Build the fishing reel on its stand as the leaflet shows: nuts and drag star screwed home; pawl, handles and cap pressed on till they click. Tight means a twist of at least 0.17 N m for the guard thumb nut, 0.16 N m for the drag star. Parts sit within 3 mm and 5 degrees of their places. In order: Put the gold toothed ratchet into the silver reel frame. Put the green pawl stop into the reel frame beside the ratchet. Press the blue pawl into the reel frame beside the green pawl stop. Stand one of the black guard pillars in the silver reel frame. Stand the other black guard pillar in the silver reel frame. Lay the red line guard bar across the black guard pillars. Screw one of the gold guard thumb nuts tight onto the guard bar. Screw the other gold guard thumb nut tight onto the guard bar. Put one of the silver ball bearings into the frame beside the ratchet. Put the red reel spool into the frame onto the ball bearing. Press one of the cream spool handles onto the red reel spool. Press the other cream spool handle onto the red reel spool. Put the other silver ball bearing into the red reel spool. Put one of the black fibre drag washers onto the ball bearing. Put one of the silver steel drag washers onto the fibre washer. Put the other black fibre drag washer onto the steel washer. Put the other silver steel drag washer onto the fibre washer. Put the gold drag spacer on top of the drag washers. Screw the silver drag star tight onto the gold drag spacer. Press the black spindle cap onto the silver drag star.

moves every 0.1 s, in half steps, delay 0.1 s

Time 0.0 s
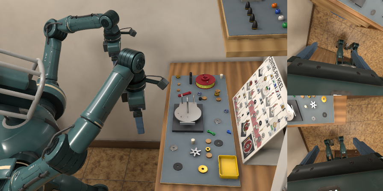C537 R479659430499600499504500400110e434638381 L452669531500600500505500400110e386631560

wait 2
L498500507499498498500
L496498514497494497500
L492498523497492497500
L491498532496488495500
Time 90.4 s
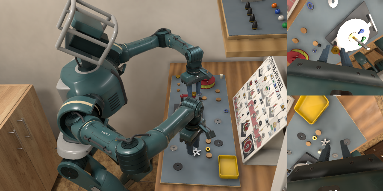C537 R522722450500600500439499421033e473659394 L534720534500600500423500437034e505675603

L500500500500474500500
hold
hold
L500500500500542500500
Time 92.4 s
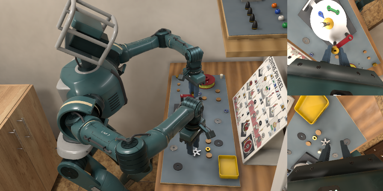C537 R522722450500600500439500421033e473659394 L534720534500600500455500589024e505676603

L502500499499542498500
L502500499498542501500e499496504
L502500499498542501500
L502500499499540498500
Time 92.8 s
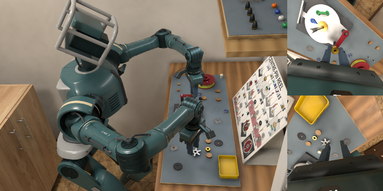C537 R522722450500600500439500421033e473659394 L534720534499600500489500599024e505676603

L502500499499540498500
L502500499498530501500
L500500500500494500500
hold
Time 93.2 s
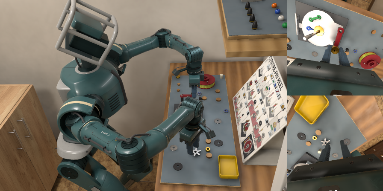C537 R522722450500600500439500421033e473659394 L534720534499600500511500599024e505676603

L500500500500494500500
hold
hold
L500500500500510500500
L500500500500520500515
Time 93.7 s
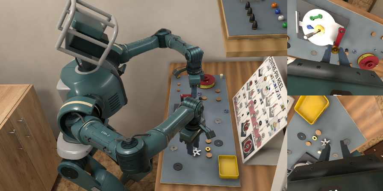C537 R522722450500600500439500421033e473659394 L534720534500600500505500600024e505676603

L500500500500520500511
L500500500500512500500
hold
hold
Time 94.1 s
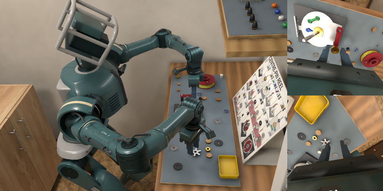C537 R522722450500600500439500421033e473659394 L534720534500600500517500599035e505676603

hold
hold
L499478502
L496460509500496500506
L492464538500472500500
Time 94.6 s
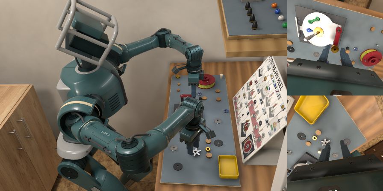C537 R522722450500600500439500421033e473659394 L534715534500600500516500599036e505674603

L489482568500448500500
L484500588500438500500
L484514594501434502500e440504574
L484518594501432502500e435500569
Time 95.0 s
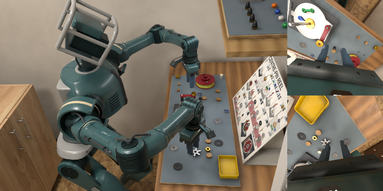C537 R522722450500600500439500421033e473659394 L531714552500600500471500596041e494674617

L483518592500434500500
L484518594500434500500
L483518597501432502500
L484516594501432502500
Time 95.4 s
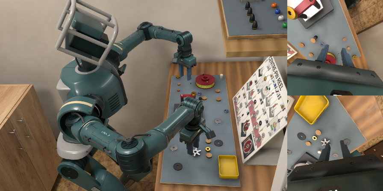C537 R522722450500600500439500421033e473659394 L528718570500600499432500574041e482675628

L483516592502432499500
L483516592502434499500
L483520592500436500500
L486528587500436500500
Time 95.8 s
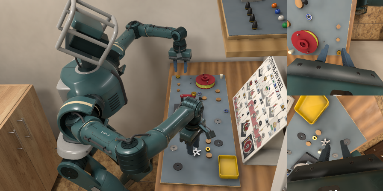C537 R522722450500600500439500421033e473659394 L524723594500600499403500524041e462676638

L486536575501444502500
L493542548502466501500
L497540520502490499500
L499524502
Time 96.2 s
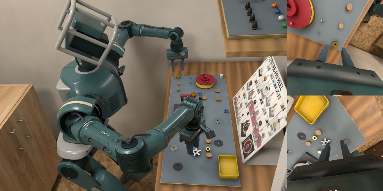C537 R522722450500600500439500421033e473659394 L522731605500600500400500497041e454676640

hold
L500502500
hold
L500500500
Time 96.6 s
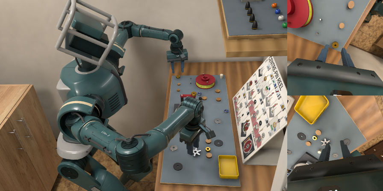C537 R522722450500600500439500421033e473659394 L522732605500600500400500497041e454676640

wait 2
Re498510501 L500516500e500516500
L500532500
L500536500
L500532500
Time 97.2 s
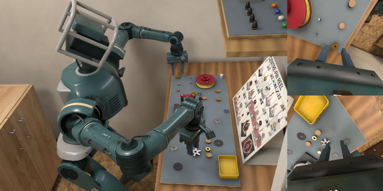C537 R522722450500600500439500421033e473660394 L522737605500600500400500498041e454678640

L500524500500498500500
L500512500500498500475
hold
hold
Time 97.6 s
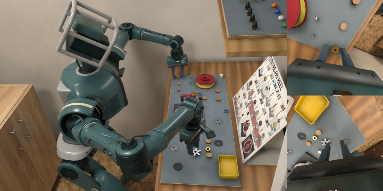C537 R522722450500600500439500421033e473660394 L522741605500600500400500497036e454678640

L500500500500502500500
hold
hold
hold
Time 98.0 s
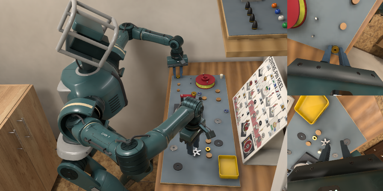C537 R522722450500600500439500421033e473660394 L522741605500600500400500498024e454678640

L500500500500500500490
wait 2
L500478494500494500500
L500458479500482500500
L499454448500456500500
L499460419500428500500
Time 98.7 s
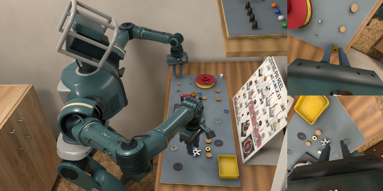C537 R522722450500600500439500421033e473660394 L521735601500600500401500487024e455678640

L499462404501416502500
L498464401499414502500
L499464402498414501500
L499464402498412501500e573496464
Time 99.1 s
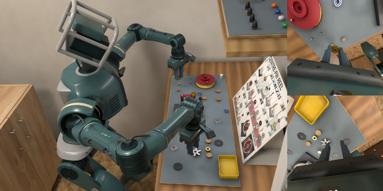C537 R522722450500600500439500421033e473660394 L521726578500600500433500425024e471680634

L498464401498412501500e577488457
L499464404500414500500
L500464402500412500500
L500464402499412502500
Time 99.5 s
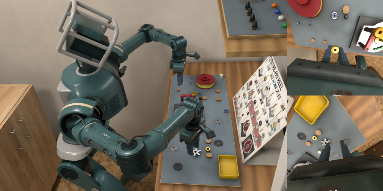C537 R522722450500600500439499421033e473660394 L521718559500600501485501401024e484678627

L499464402498414501500
L498468409500418500500
L498494438500444500500
L499518469498470501500
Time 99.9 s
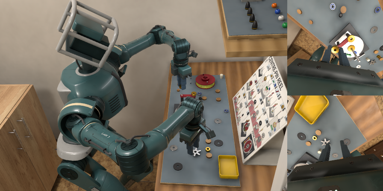C537 R522722450500600500439500421033e473660394 L521712538500600501545501411024e499674611

L501518489498488501500
hold
hold
hold
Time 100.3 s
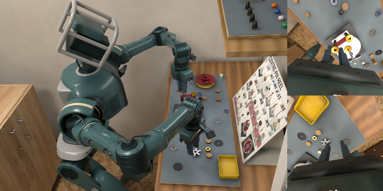C537 R522722450500600500439500421033e473660394 L521714536500600500552500415024e502675608

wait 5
L498502501
L498508499
L497510497
L497510497
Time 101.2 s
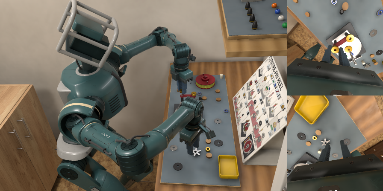C537 R522722450500600500439500421033e473660394 L520716536500600500552500415024e502676608

L499512498e499498502
L500512500
L500508500
L500506500
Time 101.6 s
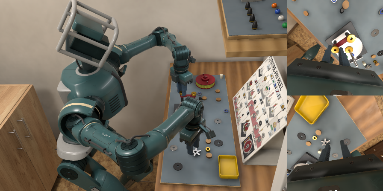C537 R522722450500600500439500421033e473660394 L520718536500600500552500415024e502676608

hold
hold
L500504500500548500500
L500504500499596498500
L501504502499612498500
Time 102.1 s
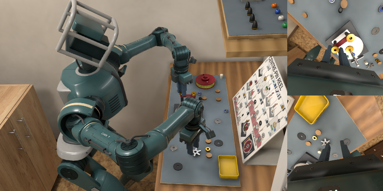C537 R522722450500600500439500421033e473660394 L520718536500600500539500408024e502676608

L501504502500616500500
L501504502500616500500e500504500
L500504500500616500500
L501504502500616500500
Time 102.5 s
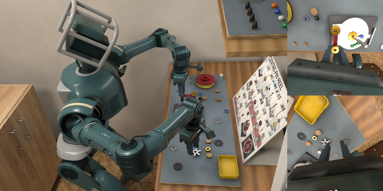C537 R522722450500600500439500421033e473660394 L520718536500600500446500416024e502678608

L501504502498616501500e499502502
L501504502500616500500
L502504501500614500500
L502504499500616500500
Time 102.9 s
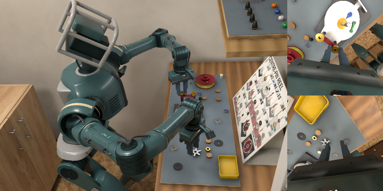C537 R522722450500600500439500421033e473660394 L520718536500600500401500488024e502678608

L502504499500616500500e501502498
L502504499500614500500
L502504499499616498500
L502504499500616500500
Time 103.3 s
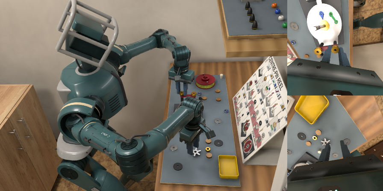C537 R522722450500600500439500421033e473660394 L520718536500600500427500568024e502679608

L500504500500614500500
L500504500498614499500e497500505
L500504500498616501500
L500504500500618500500
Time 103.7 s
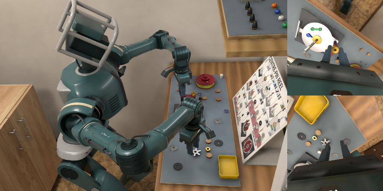C537 R522722450500600500439500421033e473660394 L520718536500600500505500600024e502680608

L500504500499616498500
L500504500498614501500e497502505
L500504500500608500500
L500504500500574500500
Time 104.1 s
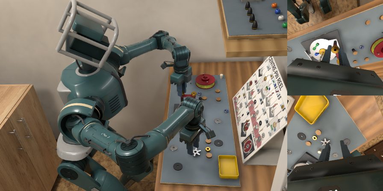C537 R522722450500600500439500421033e473660394 L520718536500600500580500561024e502680607

L500504500500534500515
L500504500500512500511
L500504500500504500500
hold
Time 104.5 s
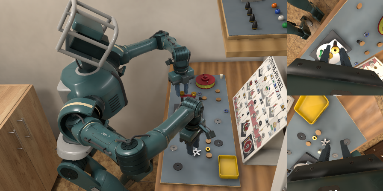C537 R522722450500600500439500421033e473660394 L520719536500600500592500538035e502681607

hold
hold
hold
L500500500500454500500
L500500500500408500500
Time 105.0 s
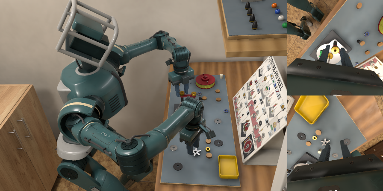C537 R522722450500600500439500421033e473660394 L520719536500600500586500551035e502681607

L500500500500392500500
L500500500500392500500e500492500
L500500500501392502500
L500498500501392502500
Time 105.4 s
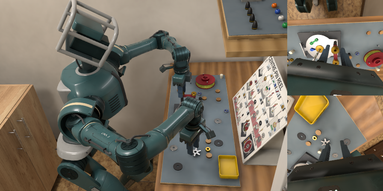C537 R522722450500600500439500421033e473660394 L520719536500600500521500598035e502680608

L500498500500390500500
L500500500500390500500
L500502500500392500500e499492502
L500500500500392500500
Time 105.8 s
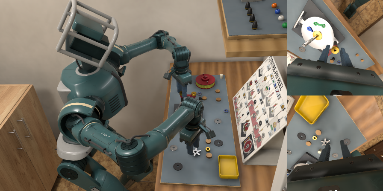C537 R522722450500600500439500421033e473660394 L520719536500600500450500587035e502680608

L500498500500392500500
L500500500501392502500
L500502500501390502500
L500500500501390502500
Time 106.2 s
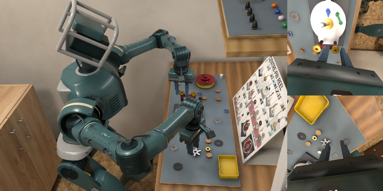C537 R522722450500600500439500421033e473660394 L520719536500600500402500522035e502679608

L500500500500390500500e500490500
L500500500500392500500
L500500500500392500500
L500500500501392502500
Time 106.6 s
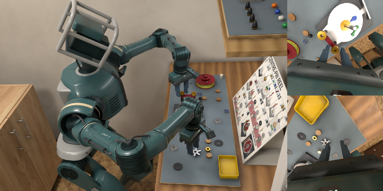C537 R522722450500600500439500421033e473660394 L520719536500600500419500442035e502678608

L500500500501392502500
L500500500500390500500
L500500500500392500500e500492500
L500500500501392502500
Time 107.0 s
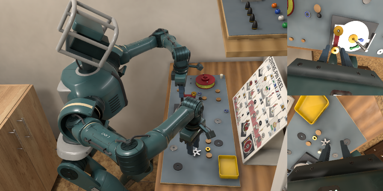C537 R522722450500600500439500421033e473660394 L520719536500600500498500400035e502677608

L500500500501392502500
L500502500500392500500
Re501500502 L500500500500390500500e499492502
L500500500500390500500
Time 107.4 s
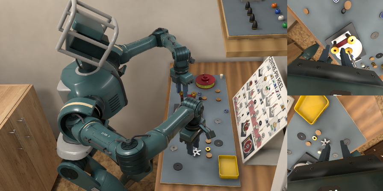C537 R522722450500600500439499421033e473660394 L520719536500600500573500431035e501676608

L500498500500390500500
L500500500501398502480
L500500500500434500500
L500500500500476500500
